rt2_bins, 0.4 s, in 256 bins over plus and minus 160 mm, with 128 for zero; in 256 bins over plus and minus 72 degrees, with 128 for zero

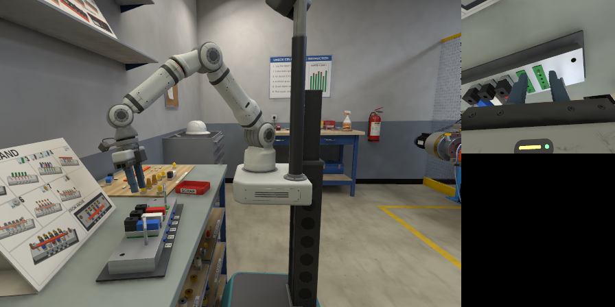R 451 394 114, -18 2 -98, -7 -100 -1, 35. Base. Camera 89 1102 347, 9 -98 -18, -100 -9 -2

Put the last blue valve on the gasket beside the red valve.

0 178 72 123 128 124 106 182 128 128 128
